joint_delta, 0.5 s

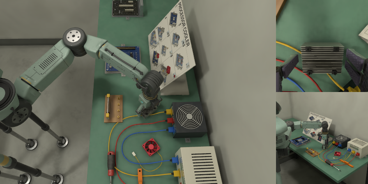R joints -55 99 92 93 -99 -87 16, 765 74 831, 0 0 -100, 81 59 0, 100. Torso joints 610. Camera 668 -338 1745, 5 48 -87, 100 -4 3

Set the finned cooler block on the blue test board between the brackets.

R500505506500496507501472
